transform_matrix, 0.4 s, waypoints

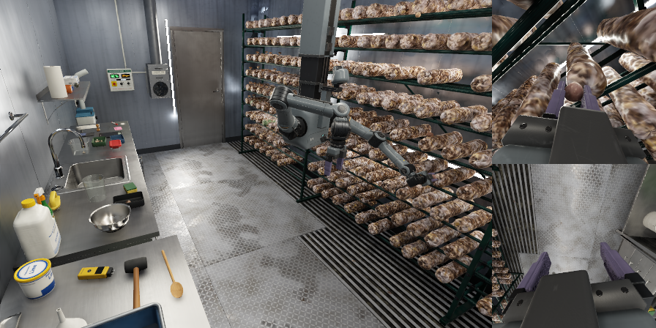R 435 -385 1269, 0 0 -100, 0 -100 0, 94. L 670 570 1006, 29 95 -9, 65 -26 -71, 32. Base. Camera 1019 -1498 1823, -67 62 -41, 67 74 2
right matrix: 1.000 0.000 0.001 0.435 0.000 -1.000 0.000 -0.385 0.001 0.000 -1.000 1.269; gripper: 0.094
left matrix: 0.703 0.651 0.287 0.670 -0.149 -0.260 0.954 0.570 0.696 -0.713 -0.086 1.006; gripper: 0.032
base: 0.000 0.000 0.000

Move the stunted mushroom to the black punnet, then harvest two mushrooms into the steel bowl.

right matrix: 1.000 0.000 0.000 0.435 0.000 -1.000 0.000 -0.385 0.000 0.000 -1.000 1.269
left matrix: 0.664 0.688 0.293 0.672 0.061 -0.440 0.896 0.427 0.745 -0.577 -0.335 1.034; gripper: 0.031
